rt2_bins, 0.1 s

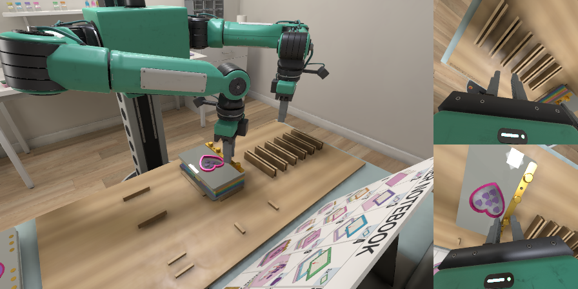R 604 -9 74, 0 0 -100, -55 84 -1, 22. L 592 220 121, 1 0 -100, 51 -86 1, 24. Base. Camera 996 -348 449, -67 50 -55, 60 80 0

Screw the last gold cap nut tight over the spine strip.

0 128 128 128 127 128 127 255 128 128 128 128 128 128 198 128 128 128
